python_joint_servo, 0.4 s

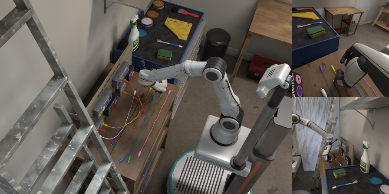R joints -1 22 107 -60 79 148, 584 -152 89, 39 -22 -90, -75 -63 -17, 15, tips 24 41 154, 25 92 157, 9 62 105, -14 57 94, -31 55 85. Torso joints 517. Base. Camera 177 1174 1737, 20 -58 -79, -92 -38 5
arm.servo_j([-0.009, 0.378, 1.862, -1.042, 1.385, 2.579])
arm.gripper.move(0.015)
arm.move_thumb(0.024, 0.041, 0.154)
arm.move_index(0.025, 0.092, 0.157)
arm.move_middle(0.009, 0.062, 0.105)
arm.move_ring(-0.014, 0.057, 0.094)
arm.move_little(-0.031, 0.055, 0.085)
torso.move(0.517)
base.move(0.000, 0.000, 0.000)

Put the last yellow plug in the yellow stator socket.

arm.servo_j([-0.011, 0.452, 1.888, -1.039, 1.287, 2.685])
arm.move_thumb(0.024, 0.042, 0.154)
arm.move_middle(0.008, 0.062, 0.105)
arm.move_ring(-0.014, 0.057, 0.093)
arm.move_little(-0.030, 0.056, 0.084)
